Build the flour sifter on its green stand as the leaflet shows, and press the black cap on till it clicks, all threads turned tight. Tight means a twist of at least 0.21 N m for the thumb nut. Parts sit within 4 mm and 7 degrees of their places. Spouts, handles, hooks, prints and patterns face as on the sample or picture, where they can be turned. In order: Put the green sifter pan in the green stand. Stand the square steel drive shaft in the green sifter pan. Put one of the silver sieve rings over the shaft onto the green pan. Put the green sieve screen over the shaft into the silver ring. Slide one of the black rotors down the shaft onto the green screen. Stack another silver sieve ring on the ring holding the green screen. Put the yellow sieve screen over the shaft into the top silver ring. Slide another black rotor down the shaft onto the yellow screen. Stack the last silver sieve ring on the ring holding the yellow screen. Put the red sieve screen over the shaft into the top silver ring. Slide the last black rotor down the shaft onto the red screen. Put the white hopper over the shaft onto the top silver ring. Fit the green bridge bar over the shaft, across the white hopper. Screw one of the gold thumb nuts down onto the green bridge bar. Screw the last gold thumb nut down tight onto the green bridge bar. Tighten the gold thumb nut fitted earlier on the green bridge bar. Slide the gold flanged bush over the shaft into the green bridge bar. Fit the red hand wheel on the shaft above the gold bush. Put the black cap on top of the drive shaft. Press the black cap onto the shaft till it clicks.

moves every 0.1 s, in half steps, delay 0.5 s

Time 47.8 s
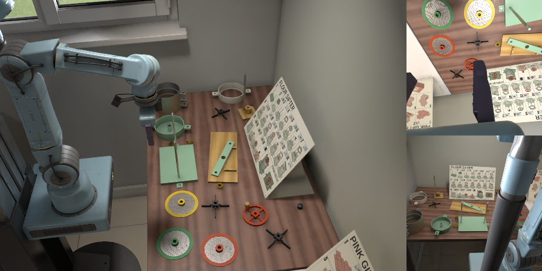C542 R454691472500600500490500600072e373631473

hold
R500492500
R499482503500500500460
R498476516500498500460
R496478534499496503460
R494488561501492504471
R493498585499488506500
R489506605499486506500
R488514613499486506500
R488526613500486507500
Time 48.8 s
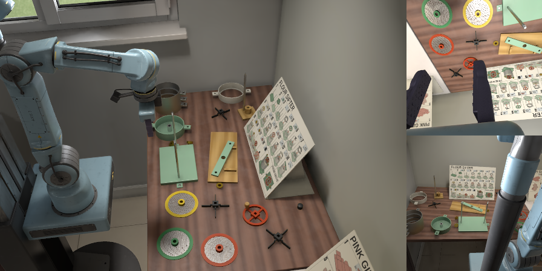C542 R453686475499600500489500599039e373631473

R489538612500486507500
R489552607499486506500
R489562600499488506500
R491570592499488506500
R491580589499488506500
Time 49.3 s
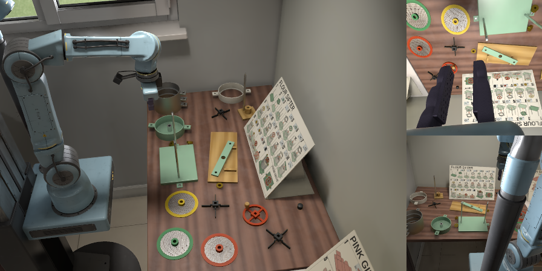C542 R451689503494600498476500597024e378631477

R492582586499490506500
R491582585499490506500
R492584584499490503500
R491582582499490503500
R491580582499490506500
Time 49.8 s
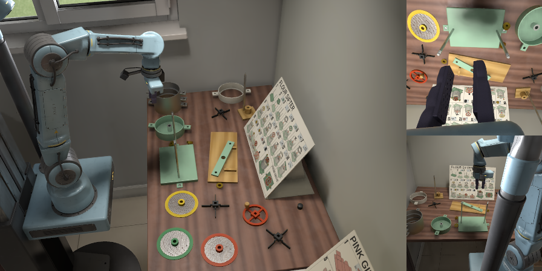C542 R448707530489599495464500593024e391633487

R493582585499488506500
R492582584498488504500
R491582582498490504500
R492582584499490503500
R492584586499490503500
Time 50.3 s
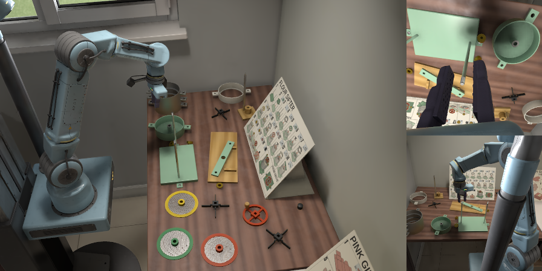C542 R446730554484598492455500589024e407642504

R492582584498490504500
R492582584498490504500
R495578573498490504500
R495570555498492501500
R497556535500496500500
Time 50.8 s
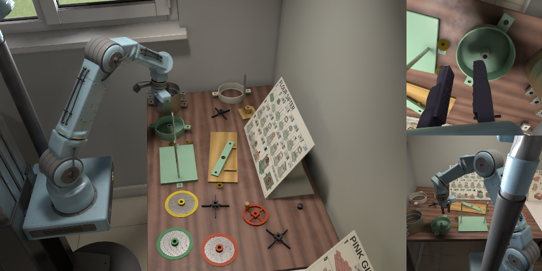C542 R444753577481598488446500584024e419658525

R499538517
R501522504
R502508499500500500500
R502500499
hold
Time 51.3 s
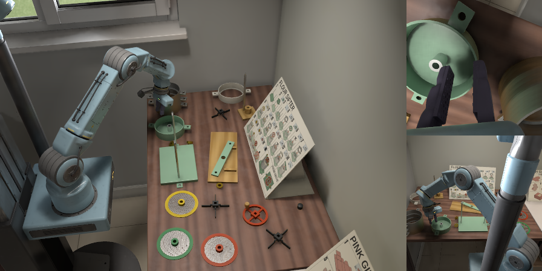C542 R442773595480597484440500580024e424677542

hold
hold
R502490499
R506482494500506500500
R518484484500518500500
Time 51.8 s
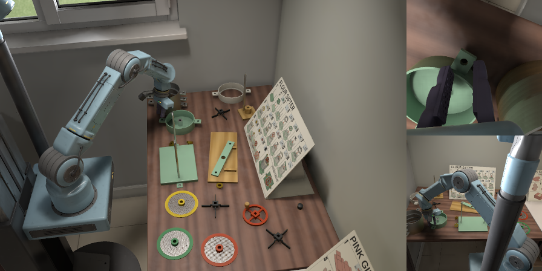C542 R442775595480597485440500580024e425679543

R532492472500530500500
R548494460500546500500
R558492450500556500500
R562492445500560500500
R559494447500560500500
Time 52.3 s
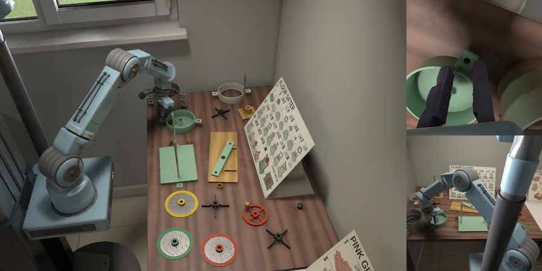C542 R444773594479597486445500583024e425677541

R548500457500548500500
R537508469500534500500
R522520483500520500500
R507524493500508500500
R501516497
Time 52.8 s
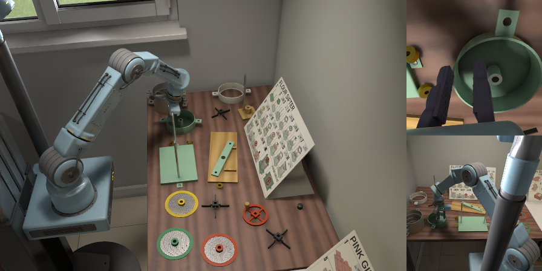C542 R459771580475597498493500600024e432672531

hold
hold
R501514502
R501528502
R500536500
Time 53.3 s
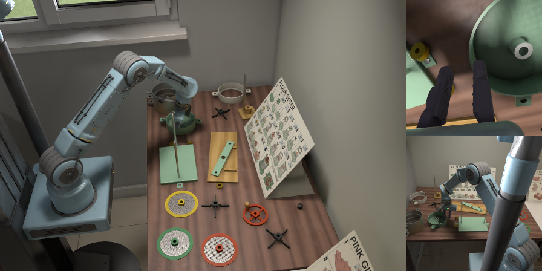C542 R464775576475597503511500599024e435673529

R501538497
R501532497
R501522497
R499508498
R499502498
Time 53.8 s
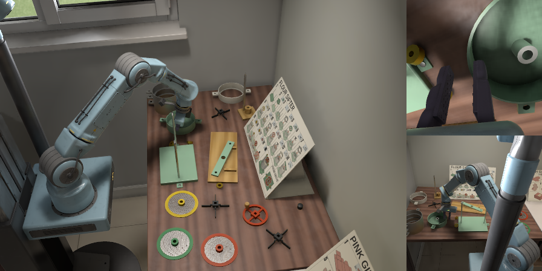C542 R464780576475597503511500599024e436676531

hold
R500500500501500502476
hold
R500500500500500500500
hold
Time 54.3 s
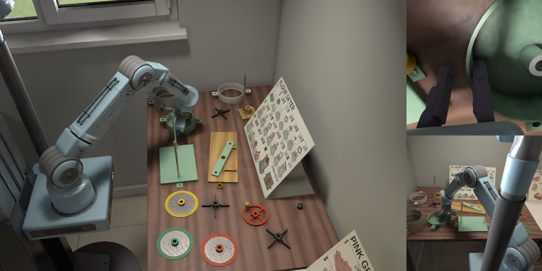C542 R464785575475597503511500599024e438679531

hold
hold
hold
hold
R500488500
R500470500
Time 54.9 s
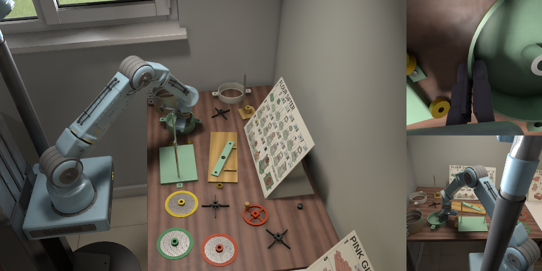C542 R464785575474597503511500599003e438679531

R500442500
R503416501
R500394500
R500382500
R503374493500492500500
R507382481500482500500
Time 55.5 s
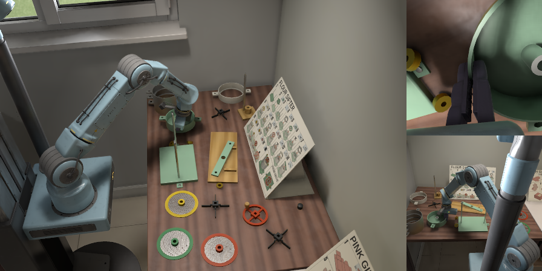C542 R464779575474597503511500599003e436675530

R511386466501466502500
R514394452501450502500
R521410444502440499500
R522428438502436499500
R522450438500436500500
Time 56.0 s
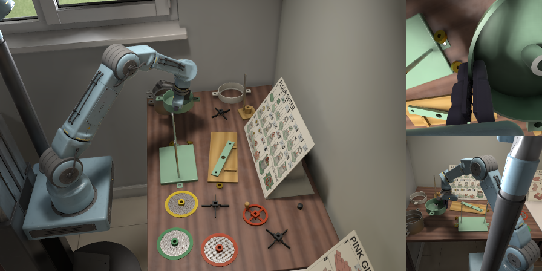C542 R465747573474597501504500600003e427661521

R523466437500434500500
R522486438500434500500
R522498438500434500500
R523506437500434500500
R525510439501434502500
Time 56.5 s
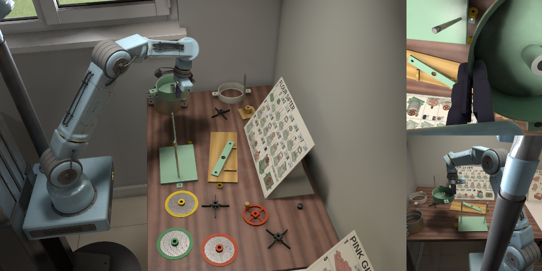C542 R470725558478597487451500587003e424653511

R523510437500434500500
R523512440500436500500
R518510448500442500500
R518512455500450500500
R510516472501470502500
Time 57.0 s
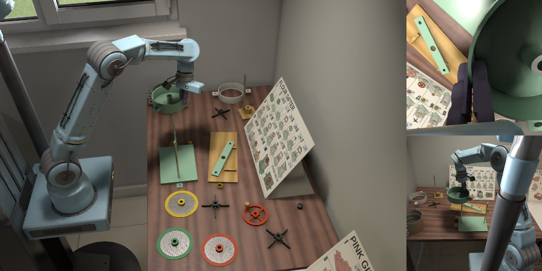C542 R476724541490597476409500541003e423649502

R504520488501486502500
R501514497
R500502500
R499498498498500501500
hold
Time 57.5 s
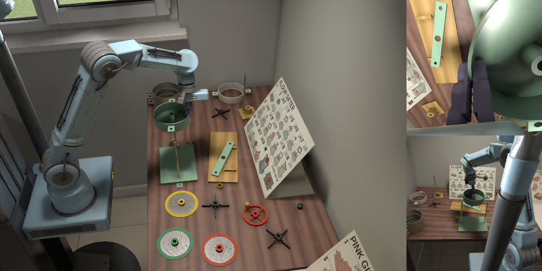C542 R481728527503597474400501493003e421646495

hold
R501510502
R501522502501500502500
R500528500
R500528500
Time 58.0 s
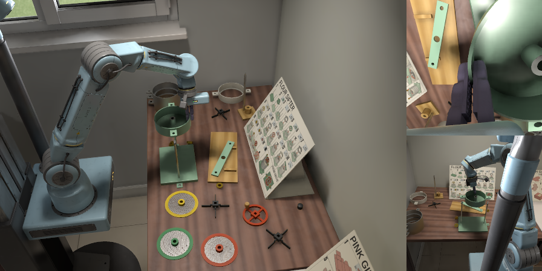C542 R481730527503596474400500490003e422646495

R498520501
R498510501
R500504500
R500506500
R500506500
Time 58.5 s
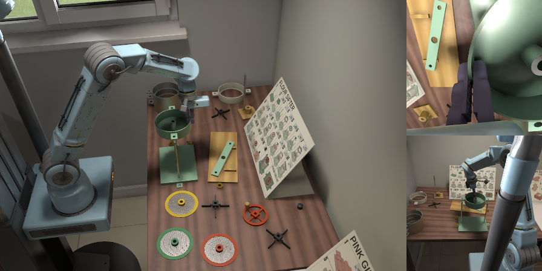C542 R481736527503597474400500490003e424648495

hold
hold
hold
R500512500
R500526500
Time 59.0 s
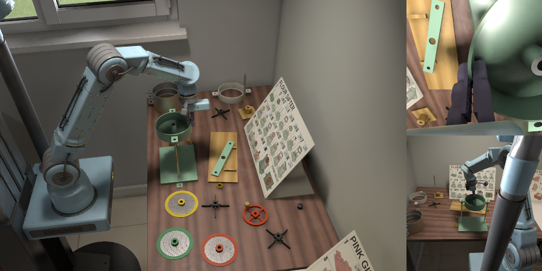C542 R481738527503597474400500490003e425648496

R500542500
R500550500
R500554500
R499556498
R499556498
R498554501
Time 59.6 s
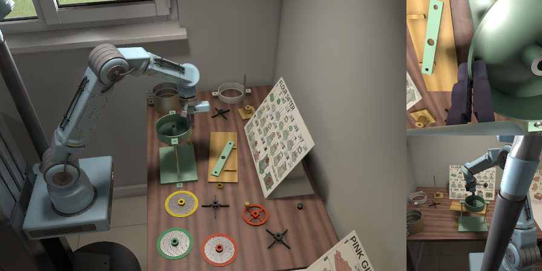C542 R481742527503597474400500490003e428650497

R498552501
R500556500
R500556500498500501500
R500554500
R499552498
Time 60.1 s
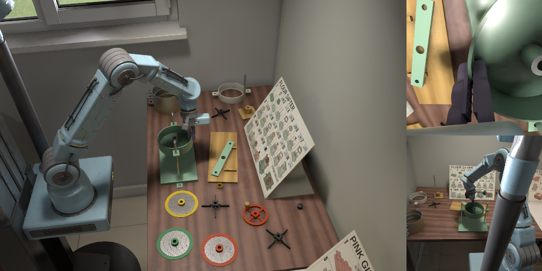C542 R481758527503597474400500490003e434656500

R499550498
R498536501
R498520501
R500510500
R500508500
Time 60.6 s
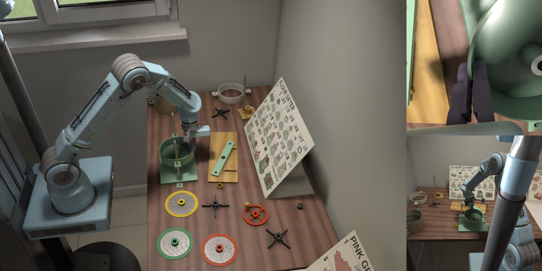C542 R481773527503596474400500490003e441664504

hold
hold
hold
R500502500500500500510
R500502500500500500507
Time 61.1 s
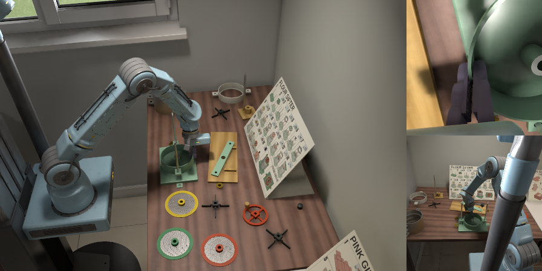C542 R481781527503596474400500490003e444668506

hold
hold
R499494498
R497486499
R496470501
R498450501
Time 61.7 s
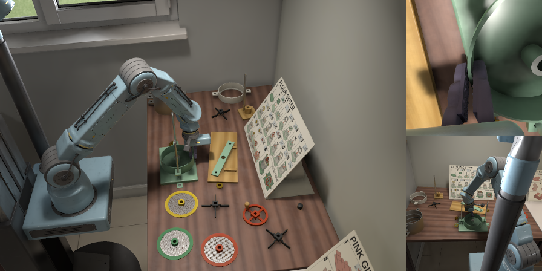C542 R481782527503596474400500490013e444668507

R505446508497494499525
R517456522492484498500
R532462541484472498500
R544462557478462495500
R555460574475454490500
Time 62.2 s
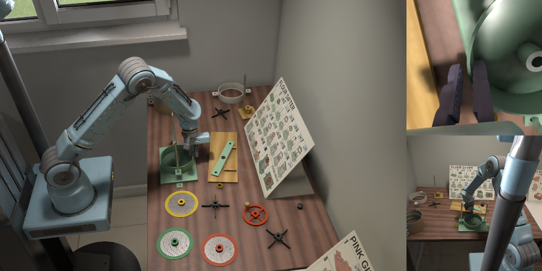C542 R481777527503596474400500490013e441664505

R566454586472446487500
R571452590470444484500
R571452590472444480500
R571450595476442478500
R572448596479442475500
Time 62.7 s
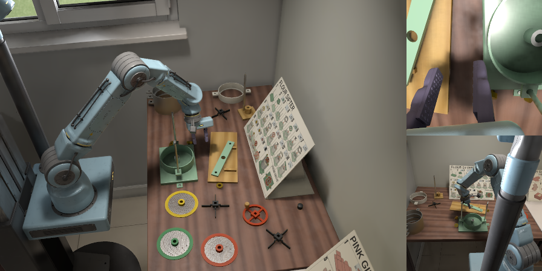C542 R489764537513592463406500467038e438666514

R573448598481440471500
R573448598483440470500
R573448601487442468500
R570450600491442468500
R564454594495444467500
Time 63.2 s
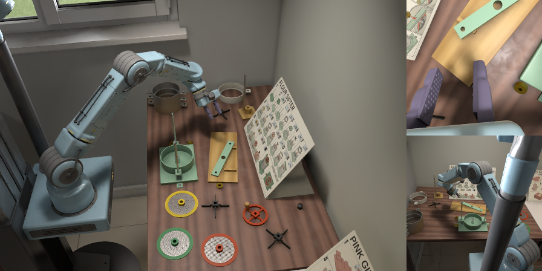C542 R508751562549576458435500424038e434675531

R557456584498450471500
R546470570500460478500
R535484551502470484500
R523502532502478489500
R513518516503488493500
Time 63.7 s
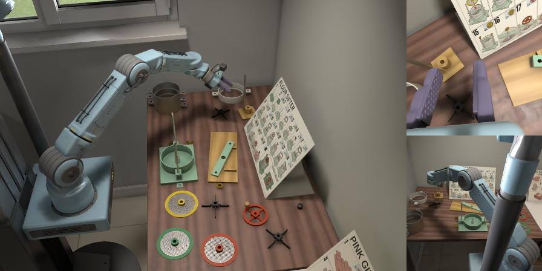C542 R527736589584552487484499401038e434683539

R504522507
hold
hold
hold
hold
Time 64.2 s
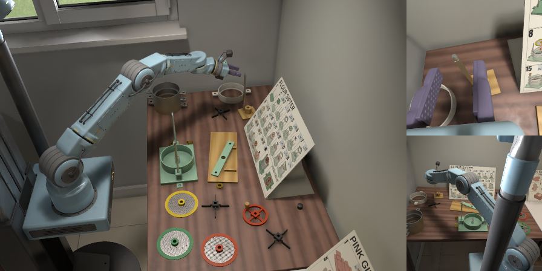C542 R537731604592538512514499401038e437690541

R507510503500498500500
R512522507
R515540509500498500500e518536502
R517552511499496498500
R520562509500494500500
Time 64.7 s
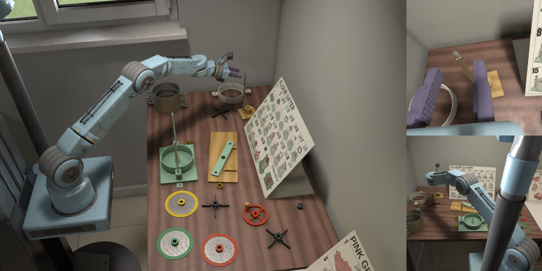C542 R537733604592537513514500401038e437690541

R515564509500494500490
R513562506500494500500
R513564508500494500500
R514560507500494500500
R510554508500494500500
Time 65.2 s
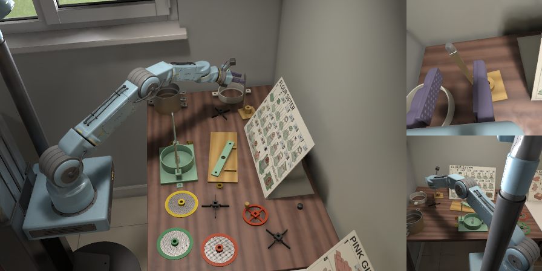C542 R541745607591537516518500402038e441701542

R506538506
R503524505500498500500
R503516505
R503516505500498500500
R502516506
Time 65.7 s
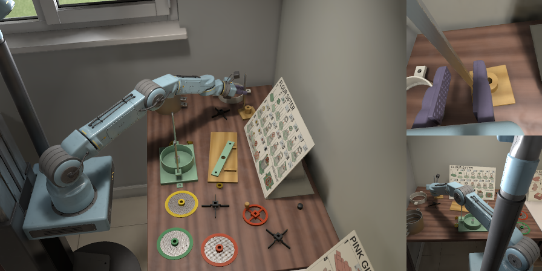C542 R545761609590537521523499403028e445714544

R501512504
hold
hold
R500500500500500500472
hold
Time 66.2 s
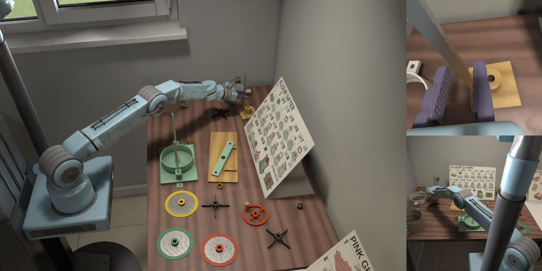C542 R546767610590537523525499403028e445721545

hold
hold
hold
hold
hold
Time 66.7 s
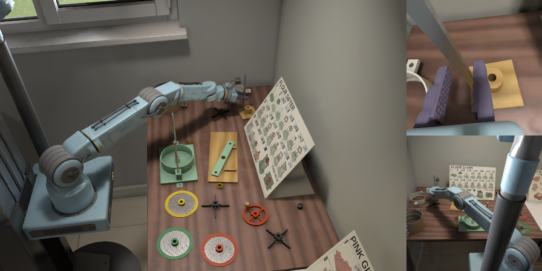C542 R546768610590537523525499403017e445722545

hold
R500488500
R500472500
R500450500
R498438497500502500500
R487452484500512500500
R476474470500524500500
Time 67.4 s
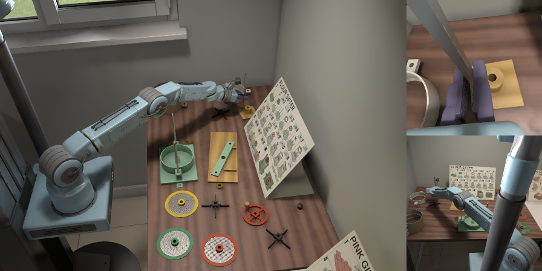C542 R546768610590537523525500403007e445721545

R462484453500538500500
R449488433500550500500e466454517
R437490422500560500500e463462520
R431492416500566500500e464474521
R427494414500568500500
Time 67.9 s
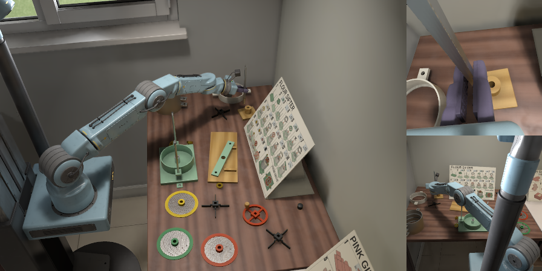C542 R544756608591537517519500402007e442710545

R423494411500570500500
R422498413498570501500
R421498415498570501500
R422498417498570501500
R422500420500568500500
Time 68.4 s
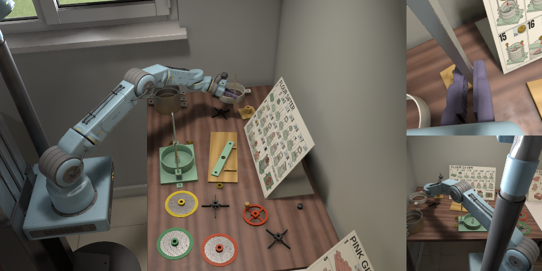C542 R529753589588537471469500405007e433699550

R421502418500568500500
R418500417498570501500
R418500422498570501500
R420500425500568500500e516480480
R419500424500570500500e519472471
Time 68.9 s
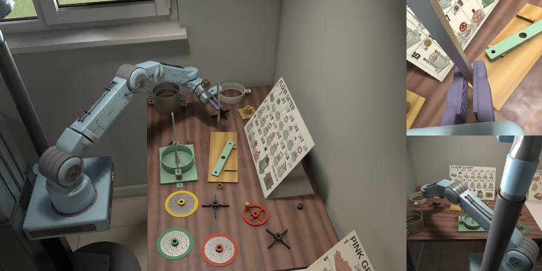C542 R507752566553538424418500443007e428698553

R420500425500568500500e520466465
R421502430498568501500
R423500433498566501500
R435502444500556500500
R448504457500544500500
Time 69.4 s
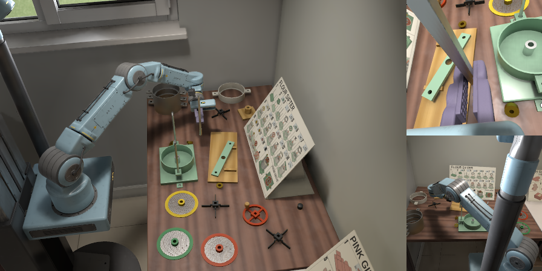C542 R485752545497538408400500503007e430693548

R468512473500528500500
R487518487500514500500
R495514496
hold
hold
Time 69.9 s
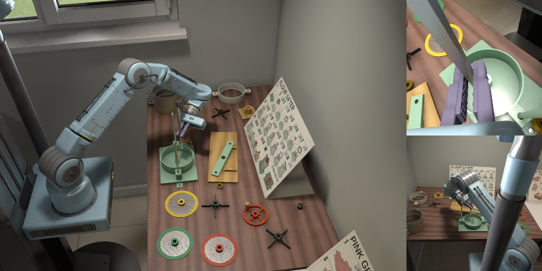C542 R465753528448538424417500556007e435683538

R502506499
R501512497
R499514498
R500512500
R500510500
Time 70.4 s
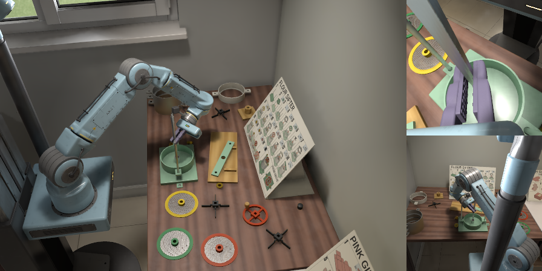C542 R462756525441538429423499564007e436683537

R500508500
R500504500
R500504500
hold
hold
